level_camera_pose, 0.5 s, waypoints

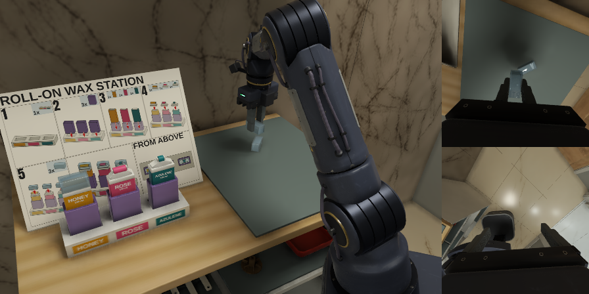R 849 339 690, 0 100 0, 96 0 -29, 110. L 111 492 885, 0 100 0, 76 0 65, 23. Base. Camera 595, 2 54 84, 100 -3 0
R712585423500600500596500471110 L528623471500600500576500565023 B500500500

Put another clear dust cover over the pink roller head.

L497611442500600500526500597000
